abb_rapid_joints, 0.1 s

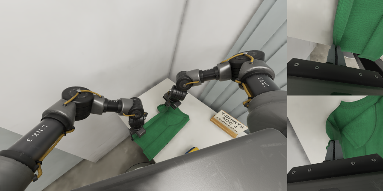R joints 80 42 -115 107 -54 -30 34, 495 -297 115, 26 -1 -97, -88 -42 -23, 2. L joints 70 -11 -117 82 -66 -18 -60, 380 -45 49, 3 1 -100, -90 -43 -3, 4. Torso joints 869. Base. Head -15 52. Camera 124 -19 778, 59 -16 -79, -26 -97 0
T_ROB_R: MoveAbsJ [79.5,42.3,-115.1,106.9,-53.6,-29.9,34.4], vmax, fine, tool0;
T_ROB_R: g_MoveTo 2.2;
T_ROB_L: MoveAbsJ [69.8,-11.2,-116.6,81.8,-66.0,-18.1,-60.1], vmax, fine, tool0;
T_ROB_L: g_MoveTo 3.5;
Set_torso [869.0];
Set_base [0.0,0.0,0.0];
Set_head [-14.9,52.1];

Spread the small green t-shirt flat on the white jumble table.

T_ROB_R: MoveAbsJ [77.3,47.5,-115.9,111.9,-46.2,-36.1,30.0], vmax, fine, tool0;
T_ROB_R: g_MoveTo 0.0;
T_ROB_L: MoveAbsJ [69.5,-12.4,-117.2,82.0,-66.9,-19.4,-58.4], vmax, fine, tool0;
T_ROB_L: g_MoveTo 1.2;
